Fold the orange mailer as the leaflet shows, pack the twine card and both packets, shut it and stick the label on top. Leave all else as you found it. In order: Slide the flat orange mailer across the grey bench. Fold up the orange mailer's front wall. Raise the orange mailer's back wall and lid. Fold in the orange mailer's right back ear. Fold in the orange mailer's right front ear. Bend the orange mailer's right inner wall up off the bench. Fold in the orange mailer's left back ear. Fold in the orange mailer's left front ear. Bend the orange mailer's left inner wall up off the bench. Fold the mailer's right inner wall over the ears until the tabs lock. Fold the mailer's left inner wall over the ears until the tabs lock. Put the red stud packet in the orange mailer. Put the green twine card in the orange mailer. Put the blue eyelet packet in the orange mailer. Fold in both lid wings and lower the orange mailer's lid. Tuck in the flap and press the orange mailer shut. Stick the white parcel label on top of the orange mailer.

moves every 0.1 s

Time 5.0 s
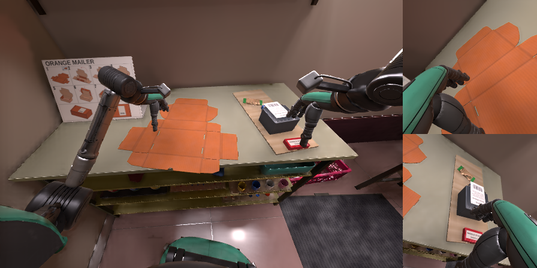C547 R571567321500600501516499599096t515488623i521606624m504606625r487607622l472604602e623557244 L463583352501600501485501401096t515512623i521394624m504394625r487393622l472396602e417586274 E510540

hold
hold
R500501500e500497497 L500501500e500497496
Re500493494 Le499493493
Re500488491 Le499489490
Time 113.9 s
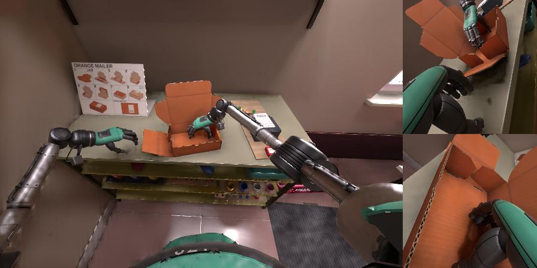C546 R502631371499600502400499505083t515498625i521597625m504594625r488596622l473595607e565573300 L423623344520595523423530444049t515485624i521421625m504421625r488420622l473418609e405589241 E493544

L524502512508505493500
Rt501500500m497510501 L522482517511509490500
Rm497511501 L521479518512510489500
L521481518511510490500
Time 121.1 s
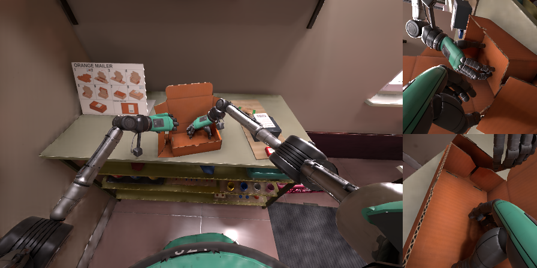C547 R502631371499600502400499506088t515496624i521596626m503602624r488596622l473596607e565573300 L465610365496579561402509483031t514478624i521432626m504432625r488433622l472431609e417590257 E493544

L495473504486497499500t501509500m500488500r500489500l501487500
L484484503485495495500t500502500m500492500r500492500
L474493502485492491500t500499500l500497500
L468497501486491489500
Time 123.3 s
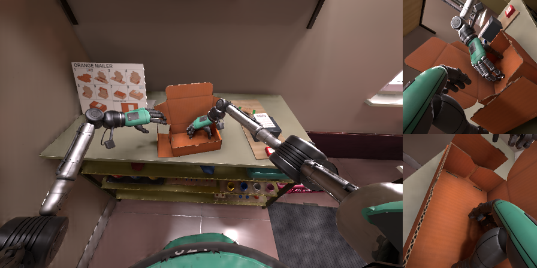C547 R502631371499600502400499506088t515497624i521596626m503602624r488596622l473596607e565573300 L451608362531584545413544477085t515503624i521403625m504403625r488403622l472403606e417589257 E493544

L497523501505505482500
L497525501505504481500
L497525501504504481500
L498525502503505482500
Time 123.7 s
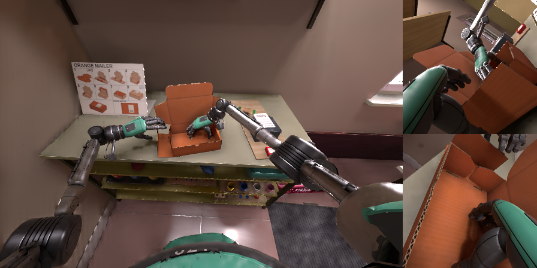C547 R502631371499600502400499506088t515496624i521596626m503602624r488596622l473596607e565573300 L451616361554569548426566487088t515505624i521402626m504402625r488401622l473403606e422591259 E493544

L500522502503505484500
L503519502503504486500
L506514503503502490500
L507509503502501494500
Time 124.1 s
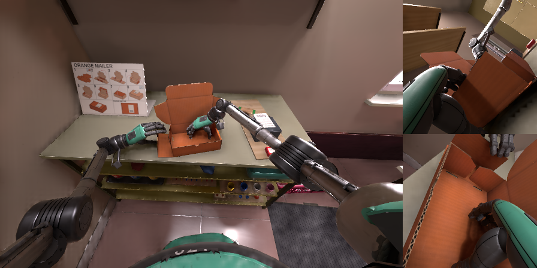C547 R502631371499600502400499506088t515496624i521596626m503602624r488596622l473596607e565573300 L452623361569554548441580494088t515505624i521402626m504402625r488401622l473403606e427587268 E493544

L508506504
L510503504
L510501504
L509499504
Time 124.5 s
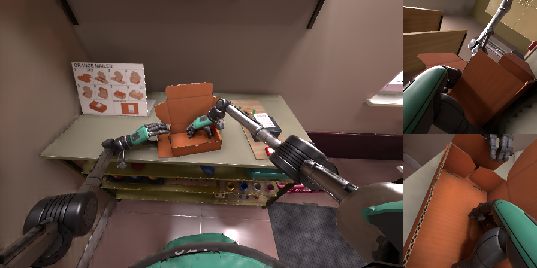C547 R502631371499600502400499506088t515496624i521596626m503602624r488596622l473596607e565573300 L456623362570553548442581495088t514505624i521402626m504402625r488401622l473403606e428587269 E493544

L507495504499501501500
L507490504498502502500t501500500
L509487504498502505500
L511487504497502506500
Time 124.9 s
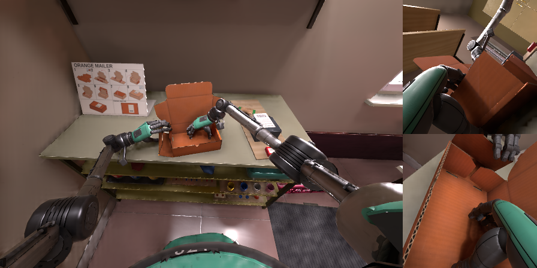C547 R502631371499600502400499506088t515496624i521596626m503602624r488596622l473596607e565573300 L459620363569556546439579495089t515506624i521402626m504402625r488401622l473403606e429588267 E493544

L508492504498502505500
Lt500498501
hold
Lt500497501
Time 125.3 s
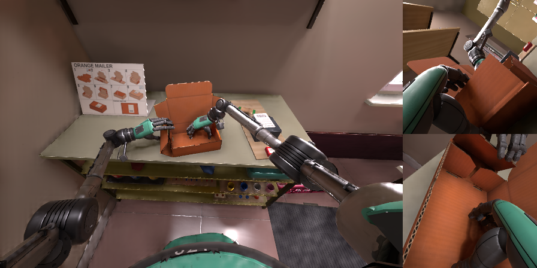C547 R502631371499600502400499506088t515496624i521596626m503602624r488596622l473596607e565573300 L461617363568559543436577495090t515506624i521402626m504402625r488401622l473403606e429589266 E493544

L500501502t500499500i500502499m500503500r500502500l499503501
L504498503500502501500i500507500m500509500r500508500l500508503
L509494504500504503500i500511500m500512500r500511500l500512503
L513493505501504505500i500513500m500512500r500511500l500506501
